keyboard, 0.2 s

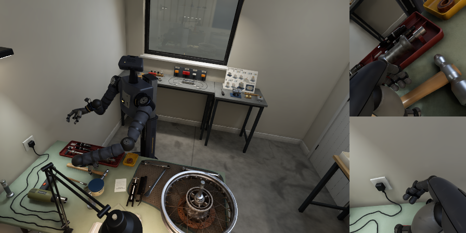R -682 903 1207, -27 57 -77, -94 0 33, 47, tips 15 16 124, 24 77 125, 6 78 125, -10 40 66, -21 39 60. L -462 1133 955, 0 100 0, -22 0 -98, 47, tips 15 -16 125, 21 -78 126, 4 -78 125, -13 -79 122, -27 -80 109. Base. Camera 1157, 6 54 84, 99 -11 0

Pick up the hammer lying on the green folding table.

L> f6
